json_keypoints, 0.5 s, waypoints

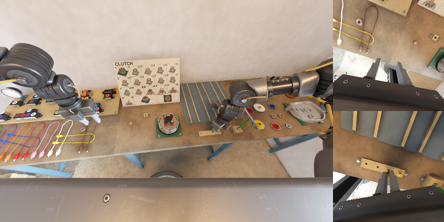R 417 -285 44, 0 0 -100, 59 -80 0, 9. L 386 345 194, 0 0 -100, 22 -98 0, 43. Base. Head 0 54. Camera 123 0 640, 58 0 -81, 0 -100 0
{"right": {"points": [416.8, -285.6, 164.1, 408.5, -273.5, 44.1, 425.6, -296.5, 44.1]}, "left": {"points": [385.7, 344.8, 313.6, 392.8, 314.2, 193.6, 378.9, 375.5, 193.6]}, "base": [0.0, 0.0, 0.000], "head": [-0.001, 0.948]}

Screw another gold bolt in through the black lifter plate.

{"right": {"points": [423.0, -202.9, 231.6, 413.2, -200.2, 111.6, 432.4, -206.0, 111.6]}, "left": {"points": [385.4, 345.1, 313.6, 392.5, 314.5, 193.6, 378.7, 375.8, 193.6]}, "base": [0.1, 0.0, 0.000]}
